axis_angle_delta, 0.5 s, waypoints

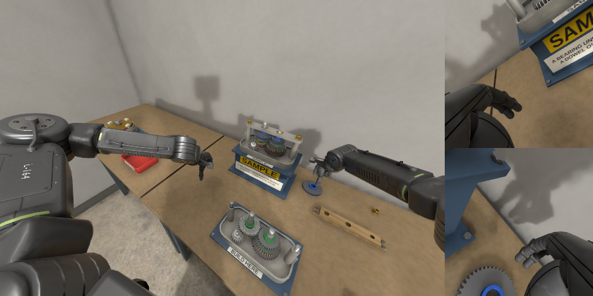R 701 -185 62, -14 1 -99, 99 -7 -14, 66, tips 12 0 104, 20 78 105, 5 79 105, -8 34 55, -18 33 50. L 496 261 131, 0 0 -100, -100 -9 0, 75, tips 13 4 104, 20 -83 105, 5 -83 105, -8 -34 55, -17 -33 50. Base. Camera 134 34 577, 72 30 -62, 39 -92 0

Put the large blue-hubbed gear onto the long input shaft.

right position: 0.1 -0.1 -4.6; rotation: 0.89 0.46 0.04 0.5; gripper: 6.6; thumb: 0.0 0.0 0.0; index: 0.0 -0.1 0.0; middle: 0.0 0.0 0.0; ring: 0.0 0.0 0.0; little: 0.0 0.0 0.0
left position: 0.0 0.0 0.0; rotation: -0.31 0.20 0.93 0.2; gripper: 7.4; thumb: 0.0 0.0 0.0; index: 0.0 0.0 0.0; middle: 0.0 0.0 0.0; ring: 0.0 0.0 0.0; little: 0.0 0.0 0.0
base: 0.0 0.0 0.0
